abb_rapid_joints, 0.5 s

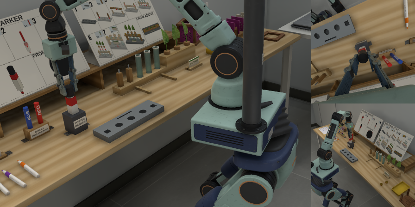R joints -3 35 23 81 -15 67 -132, 564 171 954, 0 -2 -100, 33 94 -2, 31. Torso joints 290. Base. Camera -404 1167 1572, 47 -75 -47, -87 -49 -8
MoveAbsJ [-3.0,35.4,23.2,80.5,-15.4,67.3,-132.3], vmax, fine, tool0;
g_MoveTo 30.6;
Set_torso [290.0];
Set_base [0.0,0.0,0.0];

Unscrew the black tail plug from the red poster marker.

MoveAbsJ [-0.7,36.4,27.1,80.1,-18.2,68.3,-158.5], vmax, fine, tool0;
g_MoveTo 41.9;
Set_base [0.1,0.2,0.0];
